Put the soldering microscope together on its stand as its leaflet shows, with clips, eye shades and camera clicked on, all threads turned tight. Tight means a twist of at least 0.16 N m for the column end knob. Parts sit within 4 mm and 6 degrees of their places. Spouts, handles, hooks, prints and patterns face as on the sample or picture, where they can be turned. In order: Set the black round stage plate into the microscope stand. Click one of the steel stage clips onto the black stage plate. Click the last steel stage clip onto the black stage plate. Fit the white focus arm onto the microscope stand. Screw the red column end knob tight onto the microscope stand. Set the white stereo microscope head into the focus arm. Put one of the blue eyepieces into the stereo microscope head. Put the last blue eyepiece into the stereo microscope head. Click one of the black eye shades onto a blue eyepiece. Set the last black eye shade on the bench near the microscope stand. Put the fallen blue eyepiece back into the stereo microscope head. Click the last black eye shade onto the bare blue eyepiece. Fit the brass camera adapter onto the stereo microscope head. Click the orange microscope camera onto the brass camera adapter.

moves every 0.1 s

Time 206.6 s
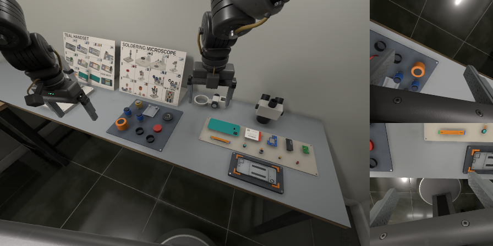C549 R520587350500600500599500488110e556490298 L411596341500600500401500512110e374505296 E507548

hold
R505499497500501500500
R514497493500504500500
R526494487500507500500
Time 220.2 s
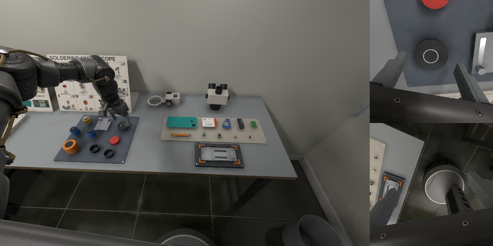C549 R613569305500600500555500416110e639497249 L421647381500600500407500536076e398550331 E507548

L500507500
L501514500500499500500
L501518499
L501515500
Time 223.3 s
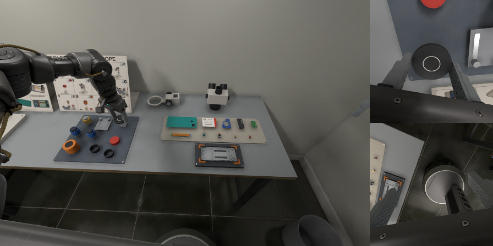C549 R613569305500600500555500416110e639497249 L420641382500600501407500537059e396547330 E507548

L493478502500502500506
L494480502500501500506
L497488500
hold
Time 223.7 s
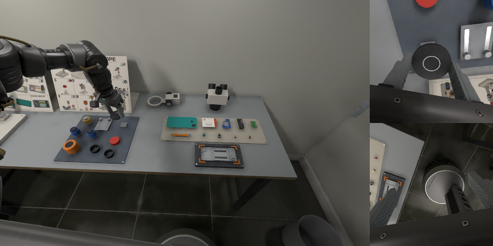C549 R613569305500600500555500416110e639497249 L418635382500600501408500539058e395542329 E507548

L500499500
hold
hold
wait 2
B500500502
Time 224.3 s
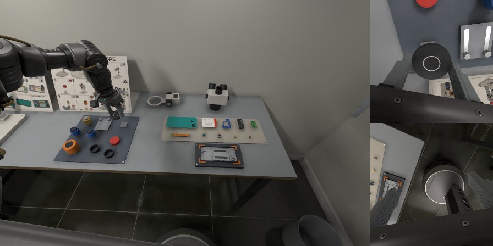C549 R613569305500600500555500416110e639497249 L418635382500600501408500539058e395542329 E507548

B500500507
B500500516
B500500525
L498501499 B500500534
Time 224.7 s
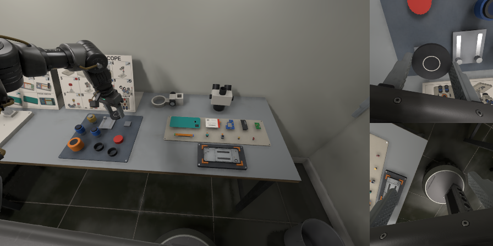C549 R613569305500600500555500416110e639497251 L418635382500600501408500539058e394542328 E507548

R498499501 B500500542
B500500549
B500500557
R499500500 L499499500 B500500563
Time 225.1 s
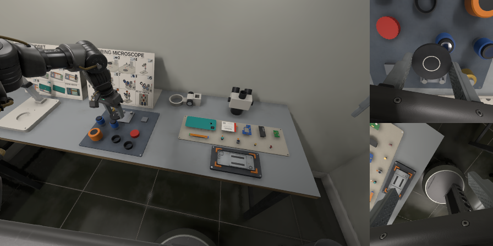C549 R612569305500600500555500416110e639497249 L418635382500600501408500539058e395542329 E507548

B500500569
R499500500 B500500573
L499500499 B500500577
L499500499 B500500582
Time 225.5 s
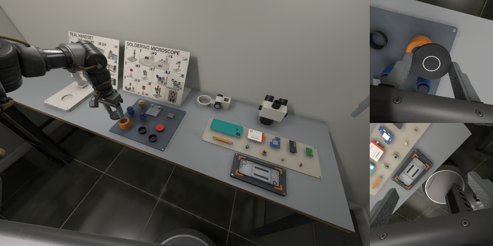C549 R612569305500600500555500416110e638497253 L418635382500600500408500538058e392542326 E507548

B500500585
R499499500 B500500587
B500500588
B500500590
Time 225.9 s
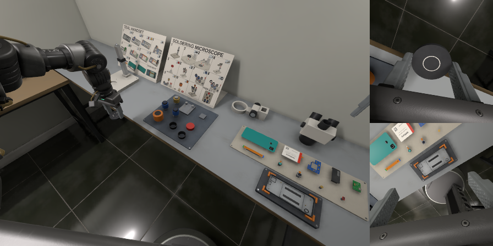C549 R612569305500600500555500416110e639497249 L418635382500600500408500539058e395542329 E507548

B500500587
B500500586
B500500584
B500500582
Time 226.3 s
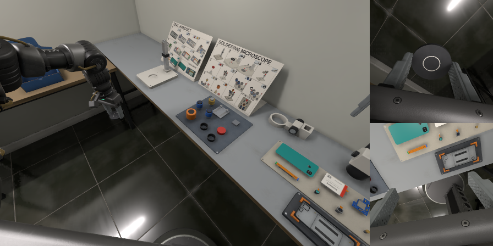C549 R612569305500600500555499416110e639497250 L418635382500600500408500539058e395542329 E507548

B500500578
B500500572
B500500566
B500500561
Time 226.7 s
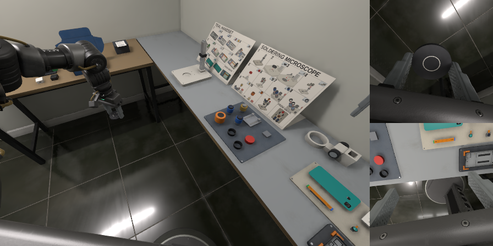C549 R612569305500600499555499416110e638497253 L418635382500600500408500539058e392542326 E507548

R501500499 L501499500 B500500554
R501500499 B500500546
L501500500 B500500538
B500500530
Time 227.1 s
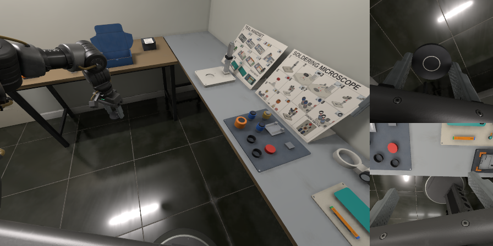C549 R612569305500600500555499416110e639497251 L418635382500600501408500539058e394542328 E507548

R501500499 L502499500 B500500522
R501500499 B500500513
R502500498 L502499501 B501500505
B507500500
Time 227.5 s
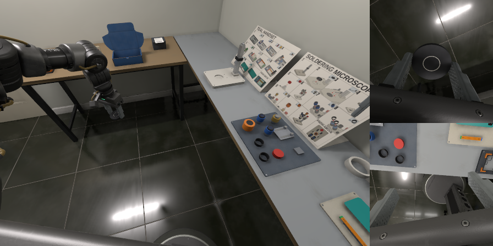C549 R612569305500600500555499416110e639497249 L418635382500600501408500539058e395542329 E507548

L501500500 B516500499
R500501502 B527500500
B537500500
B547500500
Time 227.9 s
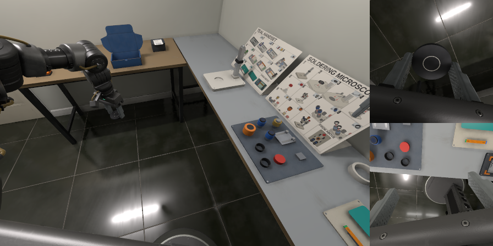C548 R613569305500600500555500416110e639497250 L418634382500600501408500539058e395542330 E507548

B554500500
B562500500
B567500500
B571500500
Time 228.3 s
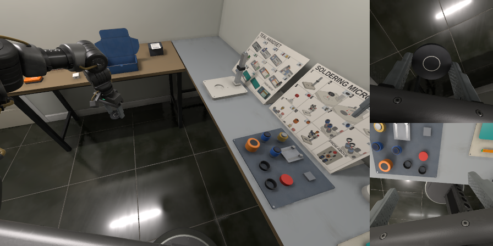C548 R613569305500600500555500416110e639497250 L418634382500600501408500539058e395542330 E507548

B571500501
B573500501
B572500500
B569500500
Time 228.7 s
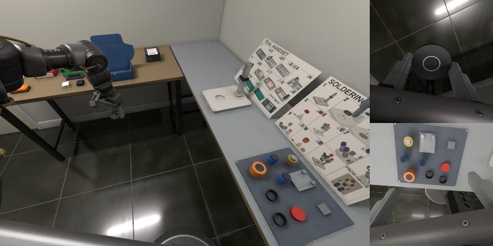C549 R613569305500600500555500416110e639497249 L418635382500600500408500539058e395542329 E507548

B564500500
B558500500
B551500500
B543500500
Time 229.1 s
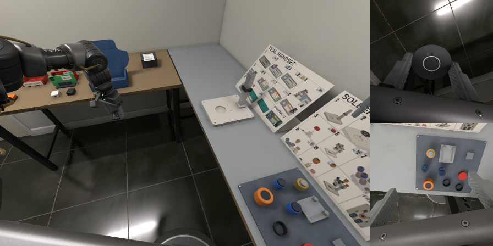C549 R613569304500600499555499416110e639497248 L418635382500600500408500539058e395542329 E507548

B534500500
B524500500
B513500500
B504500498
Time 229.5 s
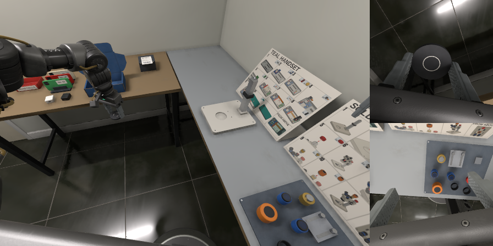C549 R613569304500600499555499416110e639497248 L418635382500600500408500539058e395542328 E507548

B500500490
B499500478
R501500499 L502499500 B500500464
L503500502 B500500453
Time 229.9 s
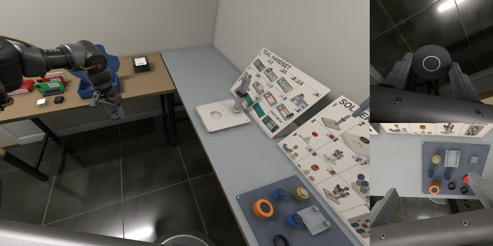C549 R613569305500600500555499416110e640497249 L419635382500600501408500538058e396542330 E507548

R503501500 L503500501499501501500 B500500443
B500500435
L501499499 B500500427
B500500423
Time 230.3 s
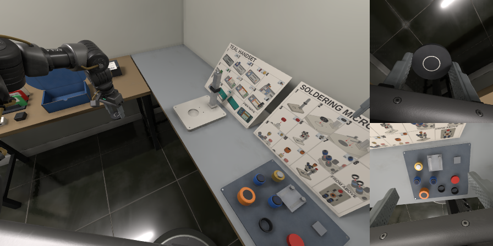C549 R613569304500600500555500416110e640497249 L419635382500600500408500539058e397542330 E507548

R500500499 B500500419
B500500416
B500500417
L500499499501500500500 B500500420
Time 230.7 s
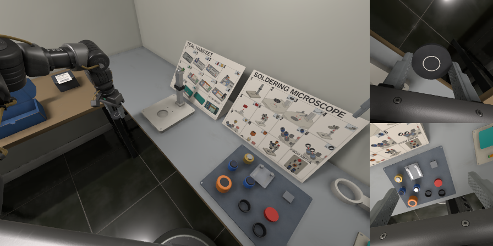C549 R613569304500600500555500416110e639497248 L419635382499600500408500539058e397542330 E507548

B500500423
B500500429
B500500436
B500500446
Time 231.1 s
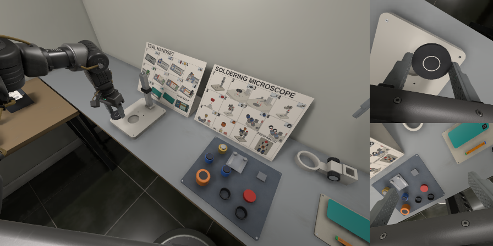C549 R613569304500600500555500416110e639497249 L419635382499600500408499539058e396542330 E507548

L499500500 B500500456
R499500501 B500500467
L498500499 B500500479
L498500499 B500500491
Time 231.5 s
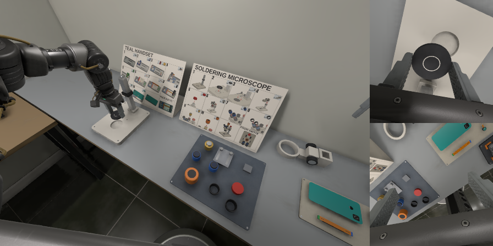C549 R613569304500600500555500416110e639497248 L419635382499600500408499539058e396542330 E507548

R498499501 L498500499
L498500500
hold
hold
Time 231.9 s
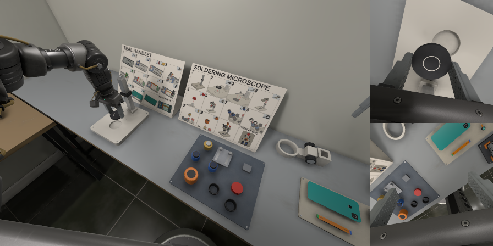C549 R613569305500600500555500416110e639497249 L418635382500600501408499539058e396542329 E507548

hold
L495506500500502500500
L488512501500504500500
L481515501500505500500
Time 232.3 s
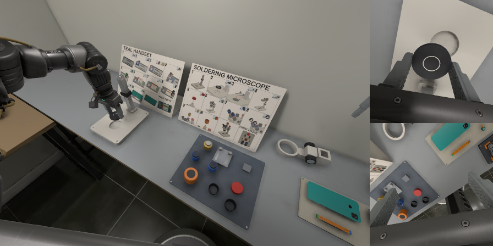C549 R612569305500600500555500416110e639497249 L416637382500600500409499541058e395543330 E507548

L479512502500505500500
L483513501500505500500
L490515501500505500500
L497518500500504500500e499516501
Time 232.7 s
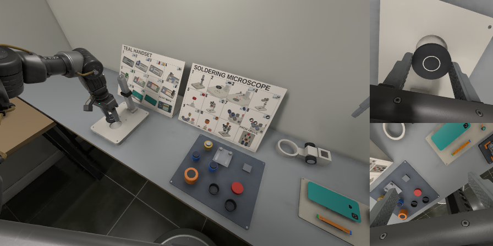C549 R613569305500600500555500416110e639497249 L410642383500600500412500547058e394547329 E507548

L499516500500503500500
L500511500
hold
hold
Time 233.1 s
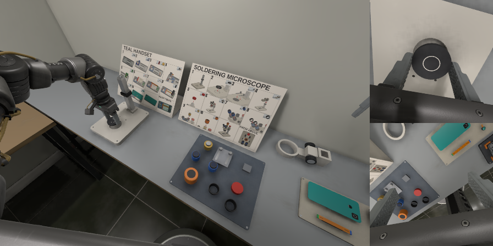C549 R613569305500600500555500416110e639497249 L410647383500600500413500550058e394551329 E507548

hold
hold
hold
L500506500
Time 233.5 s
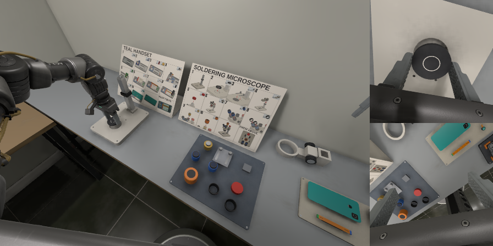C549 R613569305500600500555500416110e639497249 L410647383500600500413500550058e394551329 E507548

L500512500
L501516500
L501514501
L500512501
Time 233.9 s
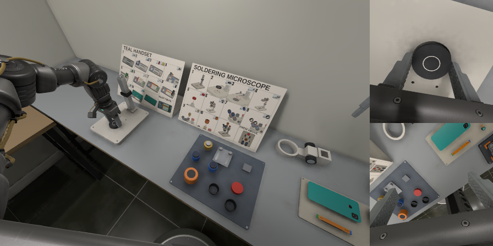C549 R613569305500600500555500416110e639497249 L410652383500600500413500550058e395554330 E507548

L500509500
hold
L500503499500500501500
hold
